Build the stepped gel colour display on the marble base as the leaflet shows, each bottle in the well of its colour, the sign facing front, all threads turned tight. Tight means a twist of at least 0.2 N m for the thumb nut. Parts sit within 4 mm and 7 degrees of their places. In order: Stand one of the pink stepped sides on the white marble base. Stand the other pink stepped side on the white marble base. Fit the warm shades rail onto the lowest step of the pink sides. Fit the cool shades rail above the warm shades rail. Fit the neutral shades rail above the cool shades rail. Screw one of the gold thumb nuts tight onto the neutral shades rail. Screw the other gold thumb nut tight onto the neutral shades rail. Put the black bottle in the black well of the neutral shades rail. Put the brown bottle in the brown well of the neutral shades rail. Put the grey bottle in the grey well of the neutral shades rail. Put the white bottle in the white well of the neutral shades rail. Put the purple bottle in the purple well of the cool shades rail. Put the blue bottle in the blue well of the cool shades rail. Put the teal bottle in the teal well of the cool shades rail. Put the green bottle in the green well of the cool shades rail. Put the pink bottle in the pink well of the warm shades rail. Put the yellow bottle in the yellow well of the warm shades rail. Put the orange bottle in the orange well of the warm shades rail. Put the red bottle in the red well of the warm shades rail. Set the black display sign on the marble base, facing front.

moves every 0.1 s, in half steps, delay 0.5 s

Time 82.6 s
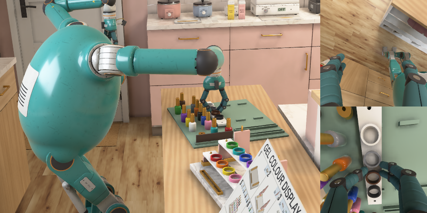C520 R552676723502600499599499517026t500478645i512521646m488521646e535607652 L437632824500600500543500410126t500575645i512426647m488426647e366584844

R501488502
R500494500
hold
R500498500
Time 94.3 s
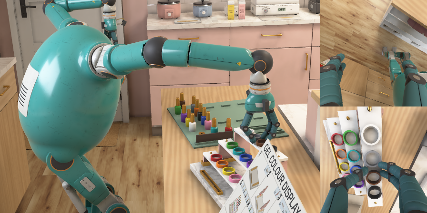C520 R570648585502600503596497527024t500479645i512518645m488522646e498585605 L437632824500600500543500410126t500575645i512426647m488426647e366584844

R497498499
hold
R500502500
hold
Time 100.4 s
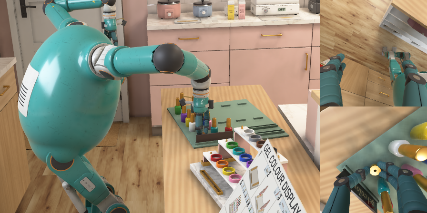C520 R534680669500600500532500595016t500484645i512516647m488518647e505591608 L437632824500600500543500410126t500575645i512426647m488426647e366584844

R536400434500484500500t500511496i500493497m500491497
R547420409498466501500t500512495i500492496m500490496e447474484
R556442392498452501500i500491496
R561460385500442500500i500491497
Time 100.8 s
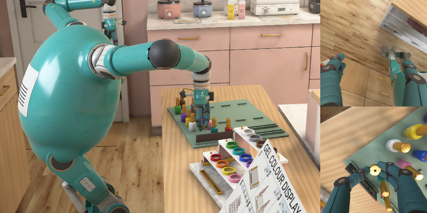C520 R535669669500600500532500595015t500484645i512516647m488518647e501586607 L437632824500600500543500410126t500575645i512426647m488426647e366584844

R562472382499436498500
R561476380497430499500
R562474379497428499500
R562476379497428499500
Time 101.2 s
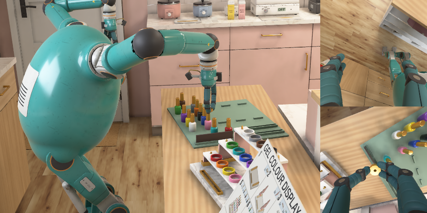C520 R542648655500600500520500598015t500485645i512516646m488518647e489578603 L437632824500600500543500410126t500575645i512426647m488426647e366584844

R562476379496432498500
R561476380496438498500
R558484391497450499500
R550494410497462499500
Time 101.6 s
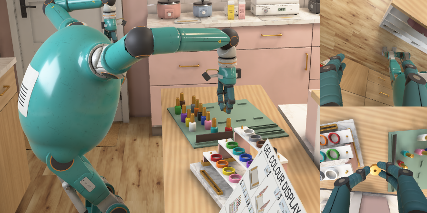C520 R554641630500600501475499597015t500485645i512516646m488518646e485577602 L437632824501600500543500410126t500575645i512426647m488426647e366584844

R534508442497476499500
R515520471496488500500
R506516490t500510496i500493498m500491497
Rt500508497i500494498m500493497
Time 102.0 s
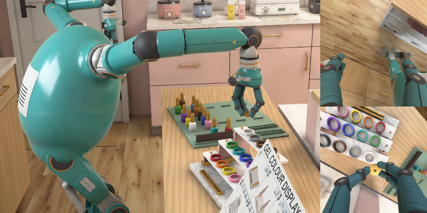C520 R567635604500600501432499573014t500485645i512516646m488518646e493581604 L437632824501600500543500410126t500575645i512426647m488426647e366584844

R501502502499500498500
hold
R500500500m500492498
hold
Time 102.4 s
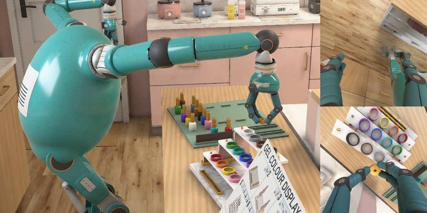C520 R574636590500600501419499559015t500485645i512516646m488518646e502586607 L437632824500600500543500410126t500575645i512426647m488426647e366584844

B499496500
B497490500
B495482500
B494476500
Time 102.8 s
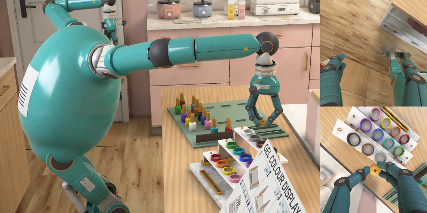C520 R574637590500600500419500558015t500485645i512516646m488518646e502586607 L437632824500600500543500410126t500575645i512426647m488426647e366584844

B493471500
B492468500
B491467500
B491467500
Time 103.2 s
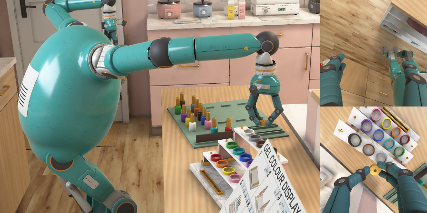C520 R574637589500600500419500558015t500485645i512516646m488518647e502586605 L438632823500600500543500410126t500575645i512426647m488426647e367584842

B492470500
B493473500
B495478500
B496485500
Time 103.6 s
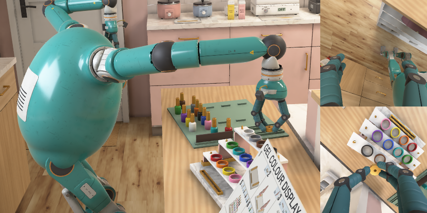C520 R577637577500600500419500558015t500485645i512516646m488518647e504586593 L440632810500600500543500410126t500575645i512426647m488426647e369584830

B498492499
hold
hold
hold
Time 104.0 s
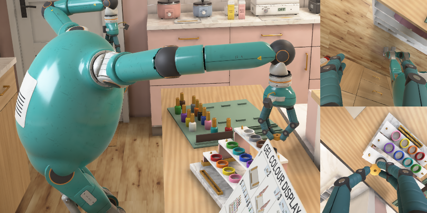C520 R579637563500600500419500558015t500485645i512516646m488518647e507586580 L442632796500600500543500410126t500575645i512426647m488426647e371584817

hold
hold
hold
hold
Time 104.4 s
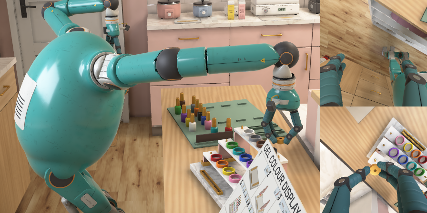C520 R580637558500600500419500559015t500485645i512516646m488518647e508586575 L443632792500600500543500410126t500575645i512426647m488426647e373584812

R499508503
R499516505
R499524505
R501526506
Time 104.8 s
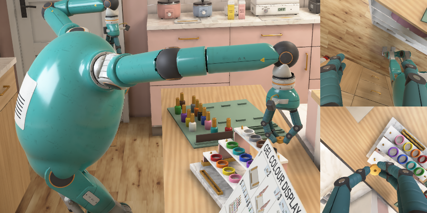C520 R580637558500600500419500559015t500485645i512516646m488518647e508586576 L443632792500600500543500410126t500575645i512426647m488426647e373584813

R500520504
hold
hold
hold
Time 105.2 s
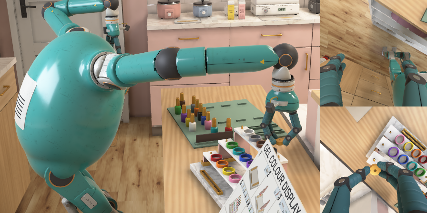C520 R580639559500600500419500559015t500485645i512516646m488518647e507586575 L443632792500600500543500410126t500575645i512426647m488426647e373584813

hold
hold
hold
R499500498
R497502495
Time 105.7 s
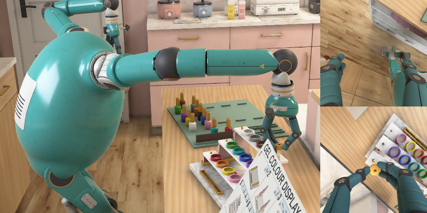C520 R580642560500600500419500559015t500485645i512516646m488518647e507586575 L443632792500600500543500410126t500575645i512426647m488426647e373584813

R497504490
R496506489
R497506490
R498504492
R500506496
R499508498
R500510500
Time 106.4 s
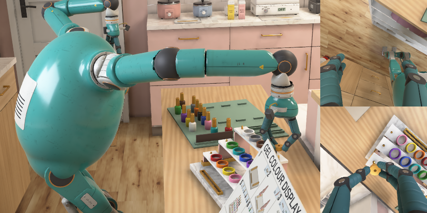C520 R579643558500600500419500559015t500485645i512516646m488518647e506586575 L443632792500600500543500410126t500575645i512426647m488426647e373584813

R500510500
R500510500
R498510501
R498510501501500502500
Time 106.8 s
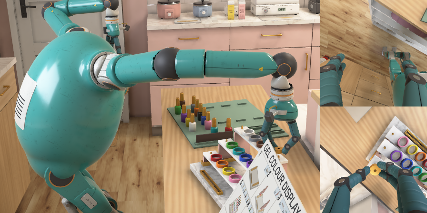C520 R579644557500600500419500559015t500485645i512516646m488518647e506586574 L443632792500600500543500410126t500575645i512426647m488426647e373584813

R500508500m500491497
Rt500508497
R499502498
hold
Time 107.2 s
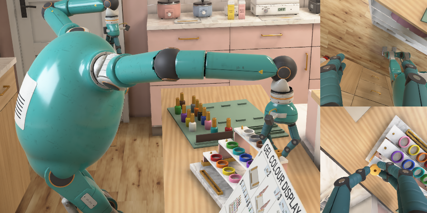C520 R579646557500600500419500559015t500485645i512516646m488518646e506587574 L443632792500600500543500410126t500575645i512426647m488426647e373584813

Rt500510497i500493498m500491497
R497500499500514500500t500511495i500493497m500490496
R497500499500556500500t500511496i500493498
R496500498500594500500i500494498m500491497
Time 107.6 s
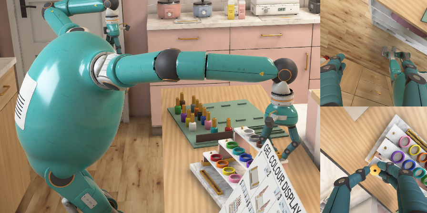C520 R579648557500600500419499559015t500484645i512516646m488518646e507587575 L443632792500600500543500410126t500575645i512426647m488426647e373584813

R495500499500612500500t500510496m500492497
R495500499500614500500
R495500499500614500500
R495500499500616500500
R494500501500616500500
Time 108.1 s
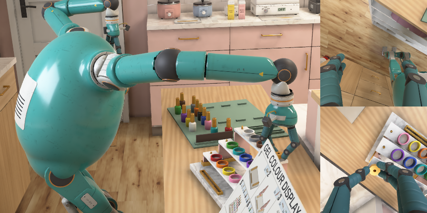C520 R579648557500600500430500572015t500484645i512515646m488517646e506587574 L443632792500600500543500410126t500575645i512426647m488426647e373584813

R494500501500614500500t500509497i500494498
R494500501500614500500
R497500502500616500500
R497500502501616502500t500508497
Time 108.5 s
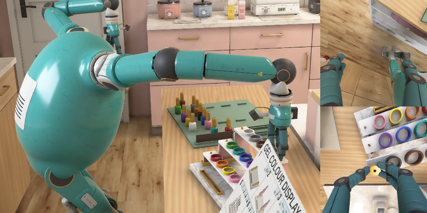C520 R578648557500600500506500600015t500484645i512515646m488518646e506587574 L443632792500600500543500410126t500575645i512426647m488426647e373584813

R498502504501614502500m500490497
R498502504500614500500
R499502503500616500500
R498500501500616500500
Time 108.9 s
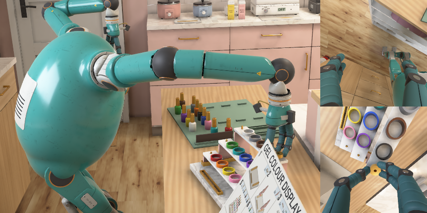C520 R578648557500600500579500562015t500485645i512516646m488518646e505586574 L443632792500600500543500410126t500575645i512426647m488426647e373584813

R501500502500614500500
R501500502500614500500
R501502502500616500500
R500502500500616500500
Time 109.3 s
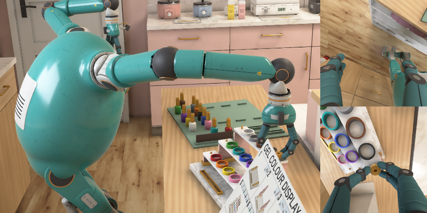C520 R578648558500600500598500482015t500485645i512516646m488518646e505586574 L444632792500600500543500410126t500575645i512426647m488426647e373584813

R502500499503614501500
R501500497503614501500
R502502496500616500500
R501500497500616500500
